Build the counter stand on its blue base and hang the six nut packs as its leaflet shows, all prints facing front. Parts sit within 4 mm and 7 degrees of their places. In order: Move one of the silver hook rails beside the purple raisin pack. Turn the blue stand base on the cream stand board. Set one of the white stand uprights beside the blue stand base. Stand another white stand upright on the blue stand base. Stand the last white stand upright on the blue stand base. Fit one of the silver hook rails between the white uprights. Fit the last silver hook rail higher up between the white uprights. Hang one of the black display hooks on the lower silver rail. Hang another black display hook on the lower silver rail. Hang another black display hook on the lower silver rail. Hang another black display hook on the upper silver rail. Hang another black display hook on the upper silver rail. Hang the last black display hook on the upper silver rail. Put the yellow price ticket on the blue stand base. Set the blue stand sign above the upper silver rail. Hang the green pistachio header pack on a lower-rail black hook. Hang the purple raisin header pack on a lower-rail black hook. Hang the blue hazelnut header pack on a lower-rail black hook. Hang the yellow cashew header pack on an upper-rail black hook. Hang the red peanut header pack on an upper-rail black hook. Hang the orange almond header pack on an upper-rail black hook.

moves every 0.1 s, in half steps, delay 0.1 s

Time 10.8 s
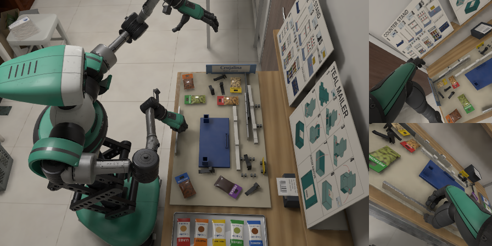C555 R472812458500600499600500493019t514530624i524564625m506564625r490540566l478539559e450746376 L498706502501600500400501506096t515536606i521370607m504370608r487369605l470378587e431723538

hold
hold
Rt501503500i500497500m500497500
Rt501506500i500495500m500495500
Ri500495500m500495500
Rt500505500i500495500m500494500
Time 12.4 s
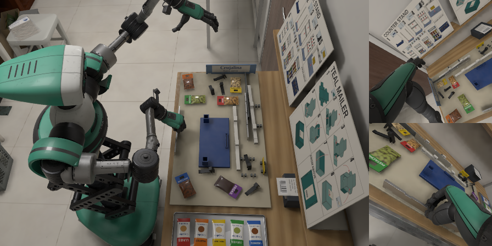C555 R472808458499600500600500493001t516539624i524555626m507555625r490540562l479539556e451743375 L498707502501600500400501506096t515536606i521370607m504370608r487369605l470378587e431723538

R501448493499502503500r500500497l500500498 L509538476505510496500
R506458473499508507500 L515550469506512498500
R510462452498514510500r500501497l500500498 L519556463506514498500
R515462430497518514500 L520564456506514498500
R516462417497522519500 L520568452504514500500
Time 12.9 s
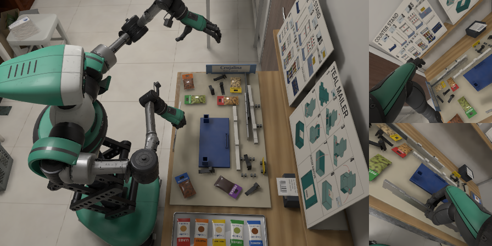C555 R474794448492600499598508484001t516539624i524555626m507555625r490541558l479540553e452738367 L503721494504600505402503518096t515536606i521370607m504370608r487369605l470378587e430729539

R517460410496522517500r500501498l500501499e493492433 L521572447501514508500
R518462407497518512500 L523578442499512513500
R519464402497514508500 L525582437497510519500
R515464400500508504500m498491495r499501499l500501499 L523582433495508524500
R513464399500504500500 L521582432493504525500
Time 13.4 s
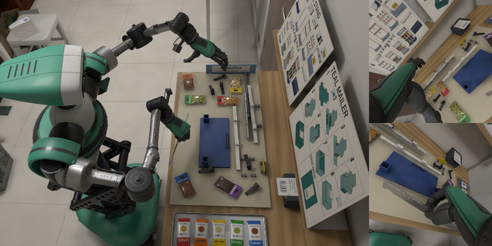C555 R478784422482598500594517469001t515539624i524555626m507555625r490542556l478541551e447734346 L509742477490599504405489529096t515536606i521370607m504370608r487369605l470378587e438736532

R513464399499500494500 L519582433494500522500e532522462
R513464400500496491500 L515582435495496513500
R512464401500494491500m500492496r500501500 L511584436497492503500
R510460402500492491500 L508586438498490496500
R508458403500490491500 L504586439500488491500
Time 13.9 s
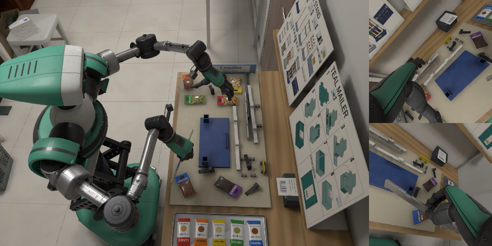C555 R482774395489599500596510473001t515539624i524555626m506555625r490543556l478542551e433730321 L513766459479598500405480525096t515536606i521370607m504370608r487369605l470378587e444744524

R508456403501490493500 L503586442501486487500
R507452405501488493500 L501584443501486482500
R507452410499486492500 L501584447503486481500
R507454410499486492500 L502584454502486484500e502532480
R507462412499486494500 L501584458500488485500
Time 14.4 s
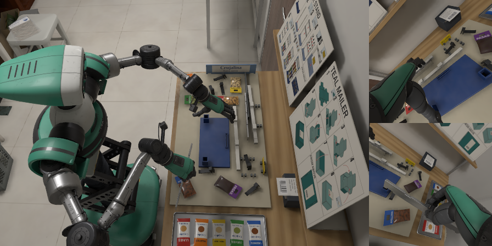C555 R484763371496600500599504483001t515539624i524555626m506555625r490543556l478542551e411729305 L514787445492600500401492513096t515536606i521370607m504370608r487369605l470378587e445754518

R506474419499486494500 L501580467501490487500
R503498442500490496500 L499572478501494493500
R501516467499494498500 L500558489500498496500
R501516487 L500532496
L500510500
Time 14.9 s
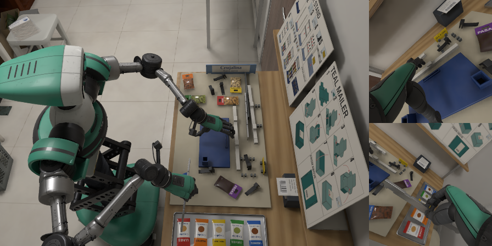C555 R485762355500600500600500493001t515539624i524555626m506555625r490543556l478542551e398730300 L515806439500600500400500507096t515536606i521370607m504370608r487369605l470378587e444762514

R500498500499500498500
Rt501515494i498491496
hold
L499500503502498499500t500497503i500503503m500502503r500503503l500501501
L495506504499498494500t500498502i500502502m500500501r500504504
